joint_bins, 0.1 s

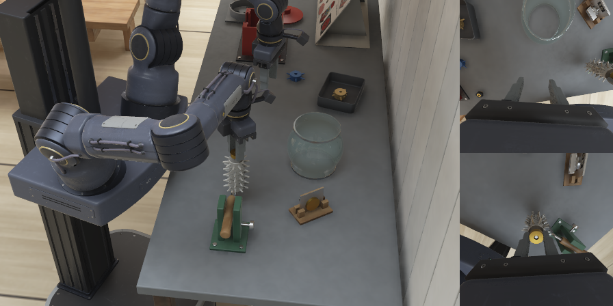R joints 0 68 63 104 -71 80 -140, 354 62 173, 0 0 -100, 81 -58 0, 27. L joints -17 6 -28 120 -21 52 2, 345 297 239, 1 0 -100, 0 -100 0, 52. Torso joints 541. Base. Camera 855 -1061 1250, -31 68 -66, 91 41 -1

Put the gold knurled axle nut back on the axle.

128 127 128 129 128 127 133 32 128 128 128 128 128 128 128 121 128 128 128 128
